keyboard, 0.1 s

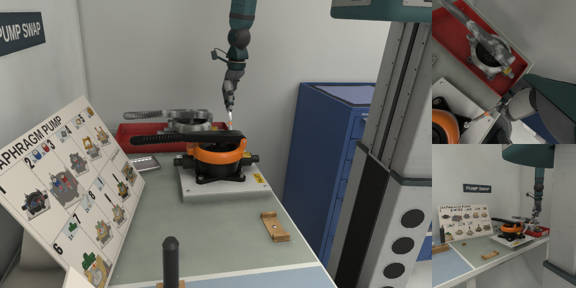R 63 304 1035, 7 82 -57, -15 58 80, 0, tips 15 44 122, 18 52 124, 7 45 63. Base. Camera 478, 2 39 92, 100 -4 0

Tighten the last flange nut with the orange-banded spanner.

> d10 f1 e5
